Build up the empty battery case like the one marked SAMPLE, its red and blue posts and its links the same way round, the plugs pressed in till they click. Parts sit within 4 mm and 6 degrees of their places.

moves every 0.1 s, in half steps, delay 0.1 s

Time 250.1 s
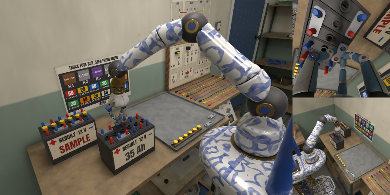C526 R465616434493599507436490576015t500478647i506511643m493511643e540515413

R501524502i494487493
R501518502
R500510500t500517492i492488493
hold
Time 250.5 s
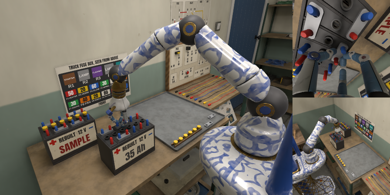C526 R465621434493599507436490576015t500478647i506511643m493511643e538517414

hold
hold
Rt500509497i496494497m504494497
Rt500499500i500499500m500499500
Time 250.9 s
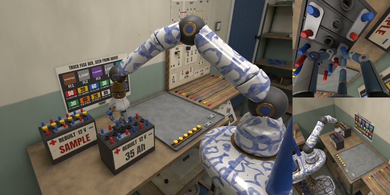C526 R465621434493599507436490576015t500479647i506511643m493511643e538517414

Ri501500500m499500500
Rt500498500i502501500m498501500
Rt500498500i502501500m498501500
Rt500497500i503502500m497502500
Rt500492500i510503502m491503502
